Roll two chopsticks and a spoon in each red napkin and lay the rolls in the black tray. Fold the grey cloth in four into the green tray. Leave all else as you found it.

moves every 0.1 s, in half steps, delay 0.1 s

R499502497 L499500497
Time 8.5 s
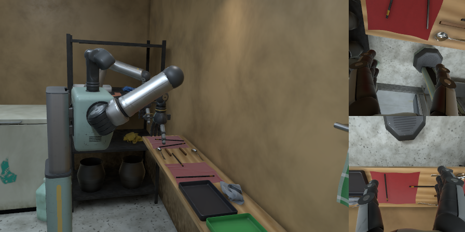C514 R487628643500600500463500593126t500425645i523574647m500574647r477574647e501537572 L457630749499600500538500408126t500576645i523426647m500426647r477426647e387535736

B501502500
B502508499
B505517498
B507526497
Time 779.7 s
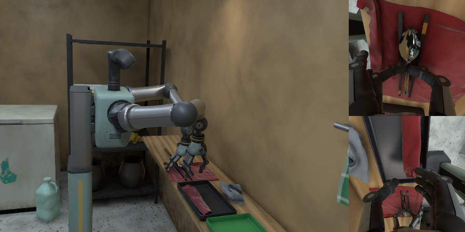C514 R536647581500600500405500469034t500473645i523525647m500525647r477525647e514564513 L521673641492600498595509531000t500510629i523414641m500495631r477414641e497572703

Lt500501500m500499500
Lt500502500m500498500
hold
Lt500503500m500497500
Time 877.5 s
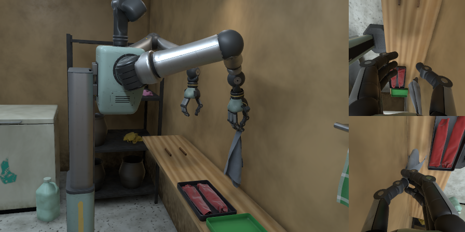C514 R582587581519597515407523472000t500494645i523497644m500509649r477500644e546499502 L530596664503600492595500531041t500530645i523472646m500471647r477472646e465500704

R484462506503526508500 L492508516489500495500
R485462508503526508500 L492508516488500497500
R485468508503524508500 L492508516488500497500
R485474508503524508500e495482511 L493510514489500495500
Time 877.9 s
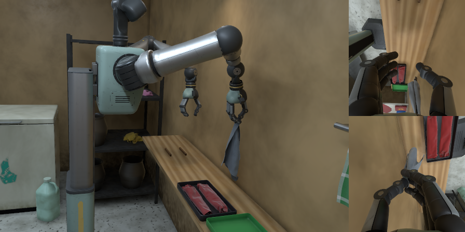C514 R579579583516598514402517491000t500494645i523497644m500509649r477500644e545496504 L529597667505598483595500531041t500530645i523472646m500471647r477472646e459504708

R486484507503524508500e492476512 L493510514489500495500
R485490508504524506500e491476514 L494508513488500497500e472530518
R482492509502524505500e494486513 L495508511486500496500e474534517
R484494510502524505500e498494513 L493510510488500497500
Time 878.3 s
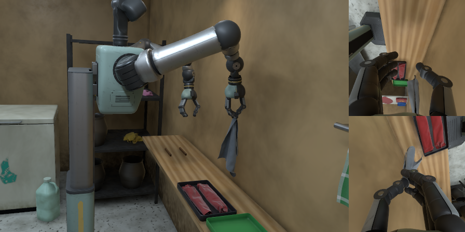C514 R576575585514598514401513507000t500494644i523497644m500509649r477500644e543492506 L528599670508597475595500531041t500530645i523472646m500471647r477472646e454508711

R483494512503524508500e500496513 L494510508488500497500
R483496512503524508500e497490516 L496510505488500497500
R483496512502524505500e494484517 L498510504489500495500
R482494514502524505500e496488518 L498510504489498495500
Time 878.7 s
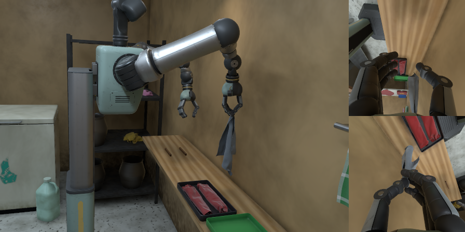C514 R572574589511599513404507528000t500494644i523497644m500509649r477500644e543489510 L528601672511593465595500531041t500530645i523472646m500471647r477472646e448514714

R482494516502526505500e499494517 L495512502488500497500
R482496516504526506500 L495514502486500496500
R483498518504526506500 L498512504486500496500
R483498518501526507500 L498512504486500496500
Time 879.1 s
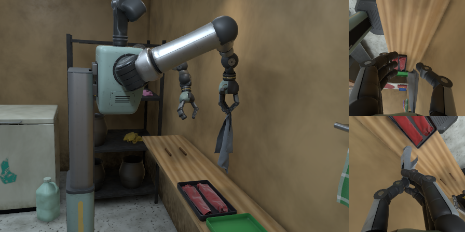C514 R569572592509599513410503544000t500494644i523497644m500509649r477500644e542489512 L527603673514590458595500531041t500530645i523472646m500471647r477472646e445516715

R481496517501528507500e496490522 L496514503487500494500
R481496517502528505500e491482520 L496516503487500494500
R480496519502526505500e493488519 L496514503486500496500
R480496519504528506500e500498520 L497514501486500496500
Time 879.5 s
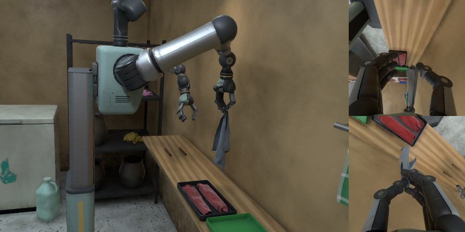C514 R566572597507599512421498562000t500494644i523497644m500509649r477500644e542487516 L527606674517584449595500531041t500530645i523472646m500471647r477472646e442520716

R482498520504528506500 L497516501486500496500
R483498518501526507500 L497516501485500495500
R480498519501526507500 L496516503485500495500
R479498521502528505500 L496516503487500494500
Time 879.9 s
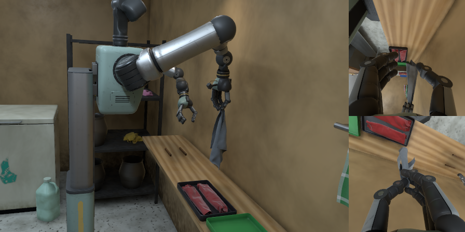C514 R562571601505599512436494577000t500494644i523497644m500509649r477500644e542487520 L527609674519578440595500531041t500530645i523472646m500472647r477472646e441523717

R480498519502528505500e494492522 L497516501487500494500
R480498519502526505500e489482524 L498516499486500496500
R482498520502526505500e492490523 L497518501486500496500
R482498520501526507500 L497518501486500496500
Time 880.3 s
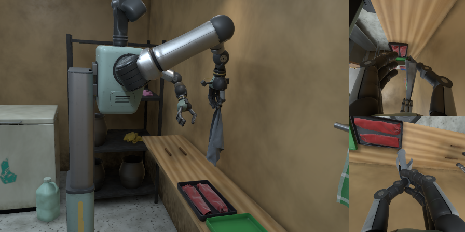C514 R557570607503599513456490589000t500494644i523497644m500509649r477500644e541486526 L527613675522569431595500531041t500530645i523472646m500471647r477472646e440527717

R482498520501524507500 L497516501486500496500
R483498518500524504500 L497514501487500494500
R481498517500524504500 L497516501487498494500
R480498519502524505500 L497516501486498496500
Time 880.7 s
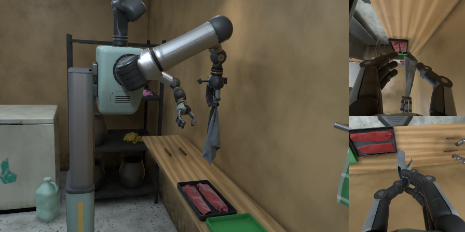C514 R553570612501599512474488596000t500494644i523497644m500509649r477500644e541487530 L526617676525561425595500531041t500530645i523472646m500472647r477472646e440531717

R483500518502524505500e492492521 L497516501486500496500
R483500516500524504500e487484523 L498516499488500497500
R483498516500522504500e491492520 L498516499488500497500
R483498516500522504500e498502519 L498514499489500495500
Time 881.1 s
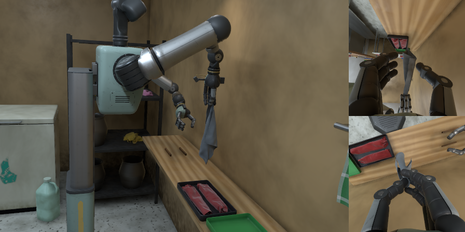C514 R549569617499599513493487599000t500494644i523497644m500509649r477500644e539486535 L526620676526553419595501531041t500530645i523472646m500472647r477472646e441535717

R486500516500520504500e500506518 L498514499489500495500
R486500516500520504500e499504517 L498514499489500495500
R485500513500520504500 L497514501490500498500
R485498513500518504500 L498512499490500498500
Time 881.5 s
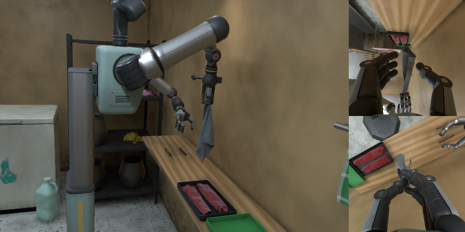C514 R547569621498599513507488599000t500494644i523497644m500509649r477500644e539486538 L526622677528545415595500531041t500530645i523472646m500472647r477472646e442538716

R485498513500516504500 L496512498491500496500
R488500512500516504500 L496510498493500497500
R489500510501516503500e492494512 L498510499493500497500
R489500508501514503500e489486510 L498510499493498497500
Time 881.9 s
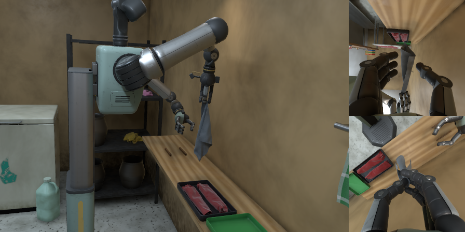C514 R544568625496599513523488597000t500494644i523497644m500509649r477500644e538487541 L526625677528538412595500531041t500530645i523472646m500472647r477472646e444543715

R488498506499512502500e490490511 L496508498494498499500
R493498501499508502500e494496508
Re499498502 L499502497498500499500
hold
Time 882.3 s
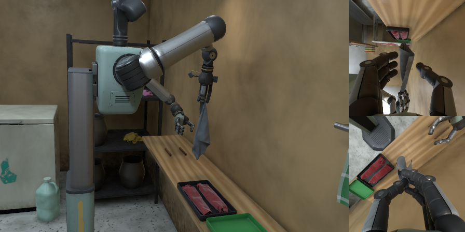C514 R542568627496599513530489595000t500494644i523497644m500509649r477500644e537486543 L526626677529535411595501532041t500530645i523472646m500472647r477472646e444545715

hold
hold
hold
L500500496
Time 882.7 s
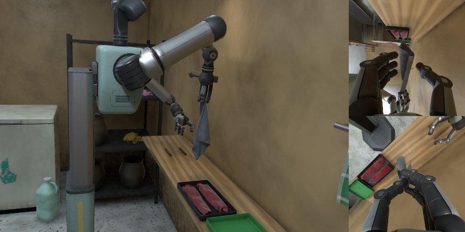C514 R542568626495599513530489595000t500494644i523497644m500509649r477500644e537485542 L526626677529534411595500531041t500530645i523472646m500472647r477472646e444545715

R498500495 L501498494
hold
hold
hold
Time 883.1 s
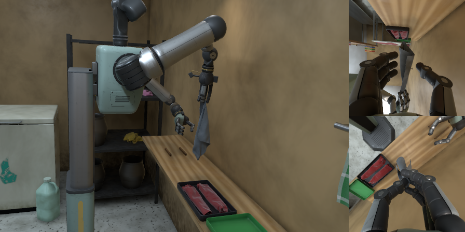C514 R542568626495599513530489595000t500494644i523497644m500509649r477500644e537485542 L526626677529534411595500531041t500530645i523472646m500472647r477472646e444545715

hold
hold
hold
hold
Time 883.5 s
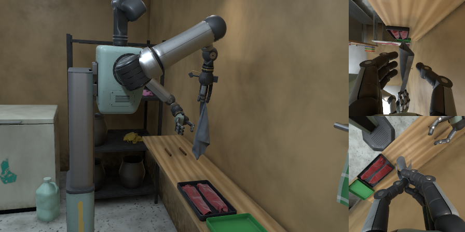C514 R542568626495599513530489595000t500494644i523497644m500509649r477500644e537485542 L526626677529534411595500531041t500530645i523472646m500472647r477472646e444545715

hold
hold
hold
hold
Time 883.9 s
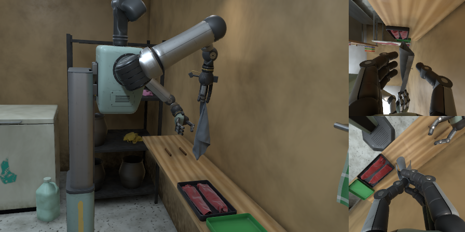C514 R542568626495599513530489595000t500494644i523497644m500509649r477500644e537485542 L526626677529534411595500531041t500530645i523472646m500472647r477472646e444545715

hold
hold
hold
hold
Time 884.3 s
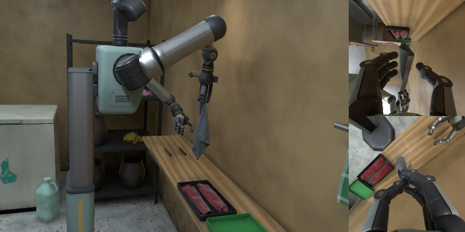C514 R542568626495599513530489595000t500494644i523497644m500509649r477500644e537485542 L526626677529534411595500531041t500530645i523472646m500472647r477472646e444545715

hold
hold
hold
hold
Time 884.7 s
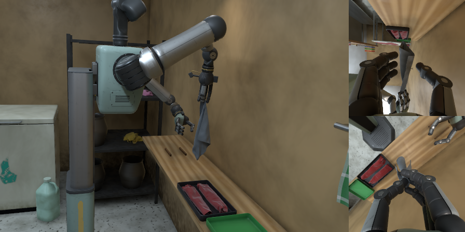C514 R542568626495599513530489595000t500494644i523497644m500509649r477500644e537485542 L526626677529534411595500531041t500530645i523472646m500472647r477472646e444545715

hold
hold
hold
hold
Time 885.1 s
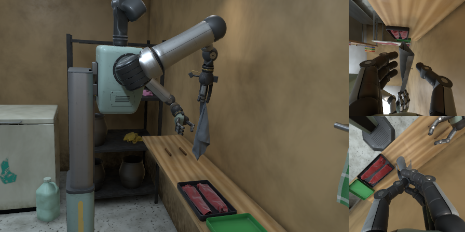C514 R542568626495599513530489595000t500494644i523497644m500509649r477500644e537485542 L526626677529534411595500531041t500530645i523472646m500472647r477472646e444545715

hold
L501500489502498501500t500499500
L502500481504496502500i500501500m500502500r500501500
L505498476504494500500t500497500
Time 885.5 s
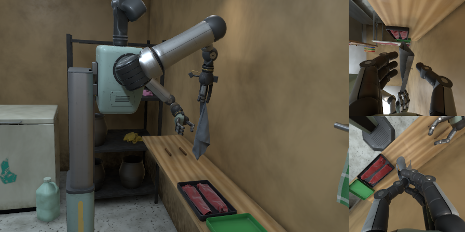C514 R542568626495599513530489595000t500494644i523497644m500509649r477500644e537485542 L526626675530535411595501532040t500529645i523472646m500472647r477472646e443545715

L507498472504492500500t500499500
L507498470504490502500t500498500i500501500
L506498468504490502500t500495499i500503500m500503500r500503500
L507496466504488502500t500500501i500499500m500501500r500499500
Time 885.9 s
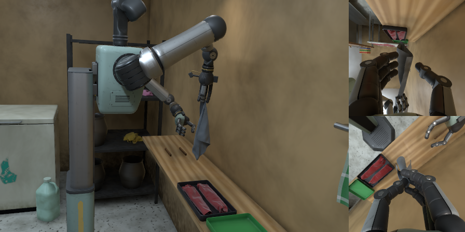C514 R542568626495599513530489595000t500494644i523497644m500509649r477500644e537485542 L528626670535538414592500538037t500528645i523474646m500473647r477473646e439544716

L508498464502486501500t500497500i500502500m500502500r500501500
L509498462502486501500t500501500i500501500m500501500r500501500
L509498462503486499500t500499500
L507498461501486498500t500501500r500502500
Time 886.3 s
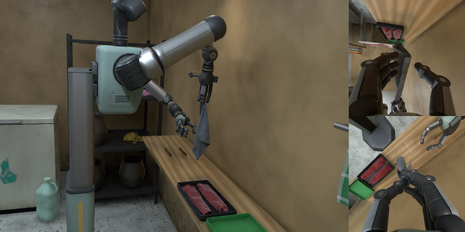C514 R542568626495599513530489595000t500494644i523497644m500509649r477500644e537485542 L531625662543540419588500547033t500526645i523475646m500475647r477474646e436545716

L507498461500484500500t500499500i500501500m500501500r500501500
L509498462498484499500t500498500
L508498464499486497500t500495499i500502500m500503500r500501500
L506500463499486497500t500500501i500499500m500500501r500499500
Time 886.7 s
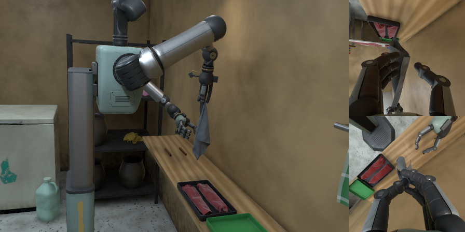C514 R542568626495599513530489595000t500494644i523497644m500509649r477500644e537485542 L533625654552539424582500557031t500525645i523476646m500476647r477475646e433546716

L507498466496486498500t500497500i500502500m500502500r500502500
L506500469496488498500t500501500i500501500m500501500
L507500472497490496500r500501500
L506500474495490496500t500501500i500501500r500501500
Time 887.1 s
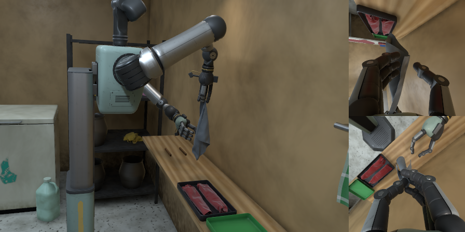C514 R542568626495599513530489595000t500494644i523497644m500509649r477500644e537485542 L535624648560537429576500565028t500523645i523477646m500478647r477477646e433548715

L503498479496492498500
L500500487498496499500
hold
hold
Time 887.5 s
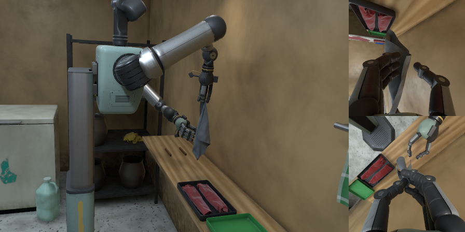C514 R542568626495599513530489595000t500494644i523497644m500509649r477500644e537485542 L536624645564534431573500568028t500524645i523478646m500478647r477477646e433550715

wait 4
L498502495
hold
L499502497
hold
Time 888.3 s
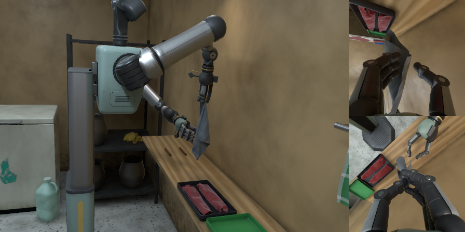C514 R542568626495599513530489595000t500494644i523497644m500509649r477500644e537485542 L536624645564534431573500568028t500524645i523478646m500478647r477477646e434550715

L499500497
L502500490
L506502483e513500500
L508502479e516502499
L510502478e516504499
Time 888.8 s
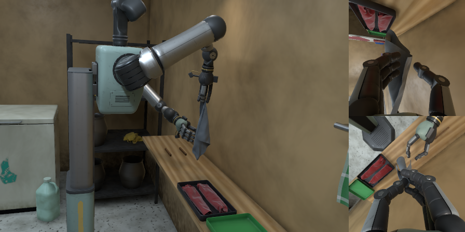C514 R542568626495599513530489595000t500494644i523497644m500509649r477500644e537486542 L537624642564534431573500568028t500524645i523478646m500478647r477477646e436550715

L510502478
L512500479
L513500482
L513502482
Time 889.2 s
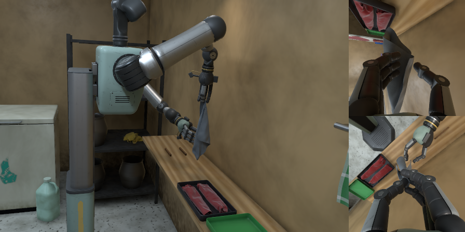C514 R542568626495599513530489595000t500494644i523497644m500509649r477500644e537486542 L540625638564534431573500568028t500524645i523478646m500478647r477477646e438551714

L512502484
L509502486
hold
L500500496
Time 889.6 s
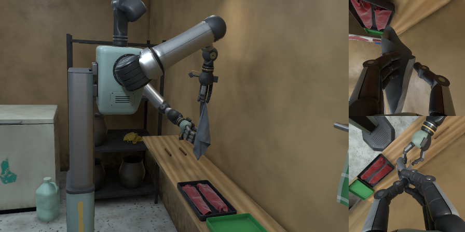C514 R542568626495599513530489595000t500494644i523497644m500509649r477500644e537486542 L542625636564534431573500568028t500524645i523478646m500478647r477477646e442553714

hold
hold
hold
hold
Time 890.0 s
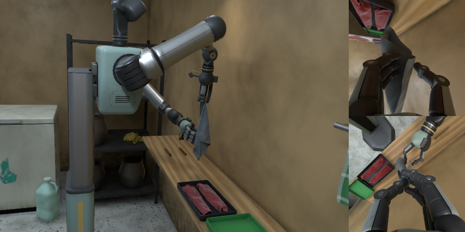C514 R542568626495599513530489595000t500494644i523497644m500509649r477500644e537486542 L543625636564534431573500568028t500524645i523478646m500478647r477477646e442553714

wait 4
Lt500498500i500501500m500502500r500501500
Li500500501r500500501
Lt500495499i500502500m500503499r500502500
Lt500499500m500501500r500502500
Lt500498500m500502500
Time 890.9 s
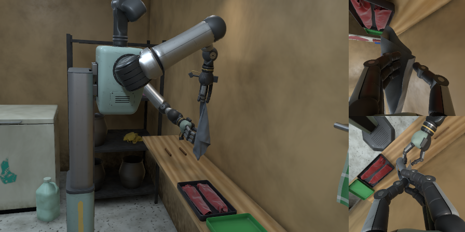C514 R542568626495599513530489595000t500494644i523497644m500509649r477500644e537486542 L543625636564534431573500568023t500521644i523479647m500480646r477478647e442553714

Lt500495498i500503499m500504499r500503499
Lt500499500i500502500m500501500r500503500
Lt500498500i500501500m500501500r500501500
Lt500496500i500502500m500502500r500502500
L501502498t500499501i500502500m500502500r500502500
Li500501500m500501500r500501500
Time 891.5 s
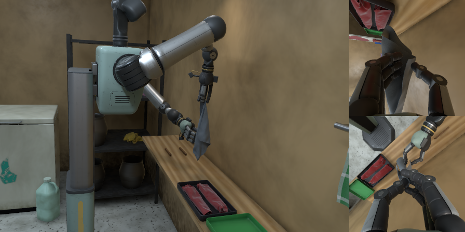C514 R542568626495599513530489595000t500494644i523497644m500509649r477500644e537486542 L543625636564534431573500568016t500517644i523483646m500484646r477482646e442553714

Lt500497499i500502500m500502500r500502500
Lt500492497i500504499m500504499r500504499
L498500499t500491497i500505499m500505499r500505499
hold
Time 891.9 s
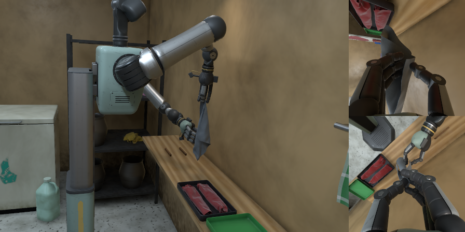C514 R542568626495599513530489595000t500494644i523497644m500509649r477500644e537486542 L543625636564534431573500568008t500512643i523486646m500487646r477486646e442553714

Li500503499m500503499r500503499
Lt500504503i500499501m500499501r500499501
Li500497501m500497501r500497501
Lt500501501i500499501m500499501r500499501
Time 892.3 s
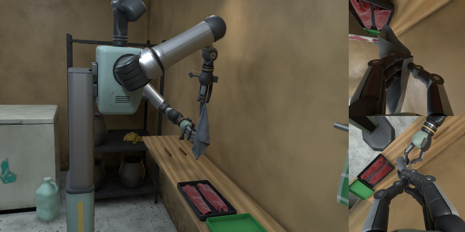C514 R542568626495599513530489595000t500494644i523497644m500509649r477500644e537486542 L543625636564534431573500568007t500512644i523487646m500488646r477486646e442553714

Lt500495498i500503499m500503499r500503499
Lt500501501i500500501m500500501r500500501
Lt500500502i500503501m500502501r500503501
Lt500501500i500499500m500499500r500499500
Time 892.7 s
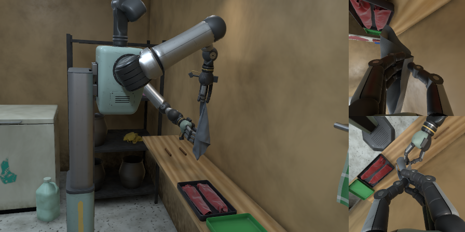C514 R542568626495599513530489595000t500494644i523497644m500509649r477500644e537486542 L543625636564534431573500568006t500512645i523487647m500488647r477487647e442553714

Lt500495498i500503499m500503499r500503499
Lt500499500i500501500m500501500r500501500
Lt500497500i500502500m500502500r500502500
Lt500495498i500503499m500503499r500503499
Lt500493497i500504499m500504499r500504499
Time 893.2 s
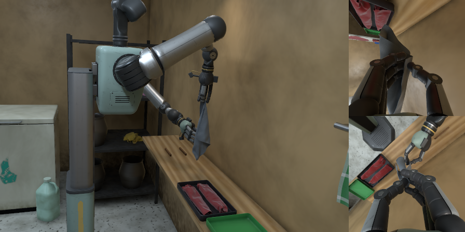C514 R542568626495599513530489595000t500494644i523497644m500509649r477500644e537486542 L543625636564534431573500568001t500509644i523490646m500490646r477490646e442553714

Lt500495498
L501500498t500494497
Lt500494497i500502499m500505498r500502499
Lt500494497m500506498
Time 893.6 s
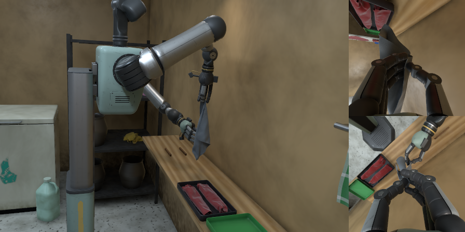C514 R542568626495599513530489595000t500494644i523497644m500509649r477500644e537486542 L543625636564534431573500568000t500507643i523493645m500489647r477493645e442553714

hold
Lr500501500
hold
hold
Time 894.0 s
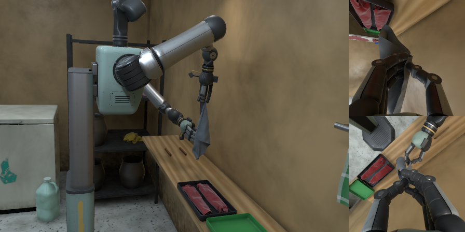C514 R542568626495599513530489595000t500494644i523497644m500509649r477500644e537486542 L543625636564534431573500568000t500507643i523494644m500489647r477494645e442553714

hold
hold
hold
hold
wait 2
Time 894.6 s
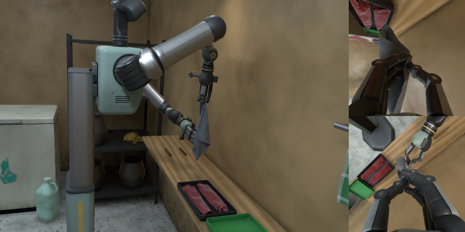C514 R542568626495599513530489595000t500494644i523497644m500509649r477500644e537486542 L543625636564534431573500568000t500507643i523494644m500489647r477494645e442553714

hold
R498504495501492498500 L496498503504500502500
R498506495501484498500 L494496508506500505500
R500508496501480498500 L492492512508502506500
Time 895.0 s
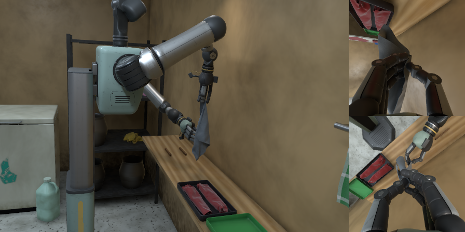C514 R542569626495599513524489596000t500494644i523497644m500509649r477500644e537486542 L543624637563537432573500568000t500507643i523494644m500489647r477494645e441551714

R500508496500478496500 L494492513510504507500
R500508496500476496500 L495490515512506508500
R498508495500474496500 L492490516513506510500
R499510493500472496500 L491490518513506510500
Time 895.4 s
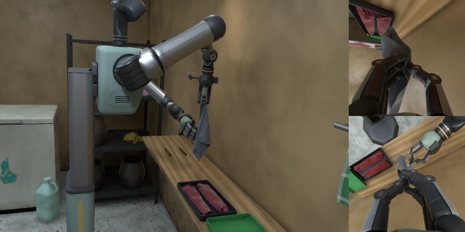C514 R543570626496599512508489599000t500495644i523497644m500509649r477500644e537485542 L541622641559545433575499566000t500507643i523494644m500489647r477494645e440548715

R501512494502470496500e496492500 L491488518513508510500
R501512494502468496500 L493488519513510510500
R501510494500468496500 L492488521515510511500
R501510494500468496500 L492488521515512511500
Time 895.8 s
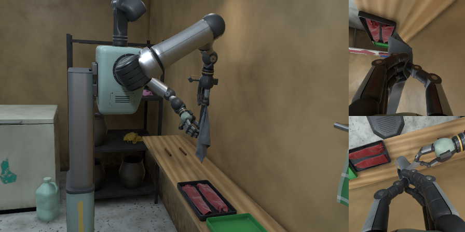C514 R543572625496599511484488598000t500495644i523497644m500509649r477500644e536484542 L540620646551556434579499561000t500507643i523494644m500489647r477494645e439543716

R500512496500468496500 L493488519513512510500
R498514495500468496500 L494490517511510510500
R499514493500468496500 L492488516512510508500
R501514494501470498500 L492490516512510508500
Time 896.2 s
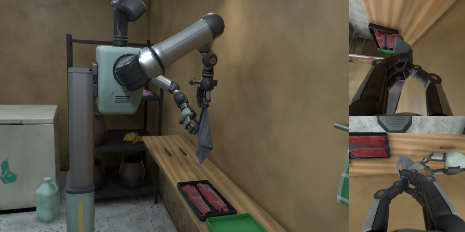C514 R543575624497599510460490591000t500495644i523497644m500509649r477500644e535483543 L538618651541565436584500554000t500506643i523494644m500489647r477494645e441539716

R501514494501470498500 L492490516512508508500
R501514494500470496500 L493490514513506506500
R500516496500472496500e493492506 L493492514514506504500
R498516495499472497500 L491492514513504506500
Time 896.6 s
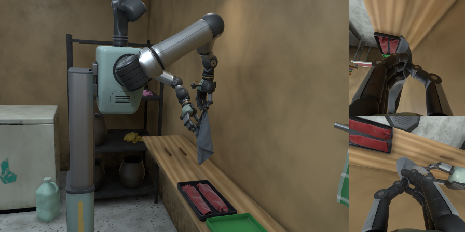C514 R544578624497600509438491578000t500495644i523497644m500509649r477500644e535483544 L536615655534574441587499549000t500506643i523494644m500489647r477494645e443535716

R501518494501470498500 L493490514514504507500
R503520495502468496500 L494492513517504506500e516478499
R503522495500468496500 L494492513517504506500
R501522494500468496500 L493490514516504508500
